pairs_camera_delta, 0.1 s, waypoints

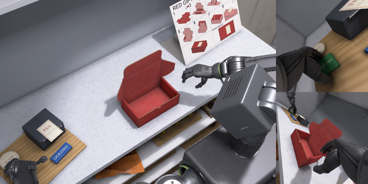R 218 -36 1332, -37 49 79, -89 -42 -15, 48, tips 12 9 105, 17 70 106, 4 70 105, -11 71 102, -23 72 92. L -434 304 1213, 0 61 79, 78 50 -38, 64, tips 13 -1 105, 18 -77 105, 4 -78 105, -11 -78 102, -24 -79 90. Base. Camera 2021, 1 -61 -79

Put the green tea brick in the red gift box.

R: position x=+0 y=+0 z=+0 rotation rx=-0.1 ry=+0.2 rz=+0.0 grip=+1 thumb thumb_x=+0 thumb_y=+1 thumb_z=-1 index index_x=+0 index_y=+1 index_z=+0 middle middle_x=+0 middle_y=-1 middle_z=+1 ring ring_x=+0 ring_y=-1 ring_z=+0 little little_x=+0 little_y=+0 little_z=+0 | L: position x=+0 y=+0 z=+0 rotation rx=+0.2 ry=-0.3 rz=+0.0 grip=-5 thumb thumb_x=+0 thumb_y=-4 thumb_z=+0 index index_x=+0 index_y=+5 index_z=+0 middle middle_x=+0 middle_y=+5 middle_z=+0 ring ring_x=+0 ring_y=+5 ring_z=+0 little little_x=+0 little_y=+10 little_z=+2 | base forward=+0 left=-1 turn_left=+0.0
